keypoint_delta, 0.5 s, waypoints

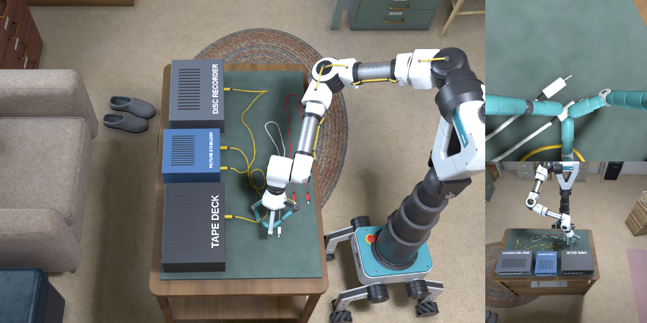R 134 1790 751, -5 93 -37, -92 -19 -34, 9, tips 0 -11 166, 8 5 162, -9 7 166. Base. Camera 1785, 2 86 50, 100 -2 0

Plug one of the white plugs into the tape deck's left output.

R496447505483497493498500503t500502500i501500504m503497499 B500500500
